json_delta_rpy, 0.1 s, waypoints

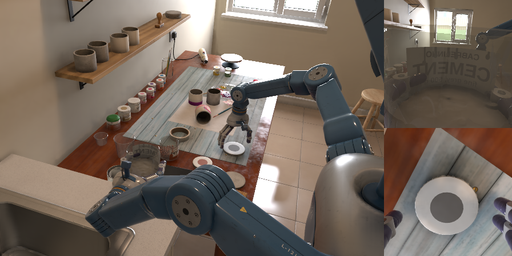R 440 -635 47, -1 1 -100, 82 58 0, 112, tips 0 -66 146, 12 64 147, -12 64 147. L 630 -168 229, 0 -100 0, -100 0 0, 66, tips 0 49 144, 12 -33 146, -12 -34 146. Camera 293 522 832, 24 -81 -53, -95 -32 5

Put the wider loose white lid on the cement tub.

{"right": {"position": {"x": 0.2, "y": -1.6, "z": -9.1}, "rotation": {"roll": 0.1, "pitch": 0.0, "yaw": -0.2}, "thumb": {"thumb_x": 0.0, "thumb_y": 0.1, "thumb_z": 0.0}, "index": {"index_x": 0.0, "index_y": 0.2, "index_z": 0.0}, "middle": {"middle_x": 0.0, "middle_y": 0.2, "middle_z": 0.0}}, "left": {"position": {"x": 1.0, "y": 0.2, "z": 0.4}, "rotation": {"roll": 0.1, "pitch": 0.0, "yaw": 0.0}, "grip": 0.40, "thumb": {"thumb_x": 0.0, "thumb_y": -24.9, "thumb_z": -1.6}, "index": {"index_x": 0.0, "index_y": 20.8, "index_z": -4.5}, "middle": {"middle_x": 0.0, "middle_y": 21.4, "middle_z": -4.1}}}
